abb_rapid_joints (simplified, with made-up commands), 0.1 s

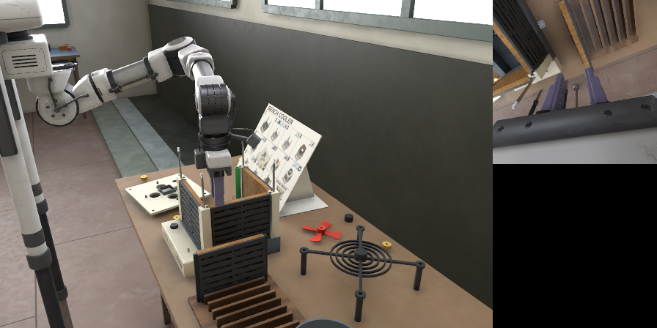R joints 8 108 95 97 72 83 -92, 526 -439 273, 0 1 -100, -19 -98 -1, 32. Torso joints 690. Base. Camera 231 -1260 725, 38 84 -40, 91 -42 -2
MoveAbsJ [8.1,108.2,95.1,96.8,72.2,83.3,-91.9], v10, fine, tool0;
g_MoveTo 32.1;
Set_torso [689.9];
Set_base [0.0,0.0,0.0];

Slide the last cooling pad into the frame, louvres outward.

MoveAbsJ [10.9,105.0,99.9,93.6,75.5,79.4,-99.4], v300, fine, tool0;
g_MoveTo 36.1;
Set_base [0.1,0.0,0.0];
